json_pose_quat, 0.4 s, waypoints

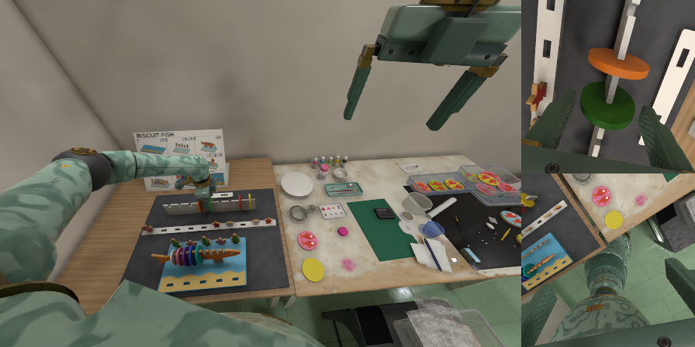R 398 -105 594, 0 0 -100, 0 -100 0, 110. L 476 355 95, 0 0 -100, 94 34 0, 64. Base. Camera 106 21 721, 67 18 -71, 26 -96 0
{"right": {"position": [0.398, -0.105, 0.594], "rotation": [0.000, -1.000, 0.000, 0.001], "gripper": 0.110}, "left": {"position": [0.476, 0.355, 0.095], "rotation": [0.000, -0.573, -0.820, 0.000], "gripper": 0.064}, "base": [0.000, 0.000, 0.000]}

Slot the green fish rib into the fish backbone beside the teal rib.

{"left": {"position": [0.476, 0.355, 0.070], "rotation": [-0.001, -0.573, -0.820, -0.001]}}
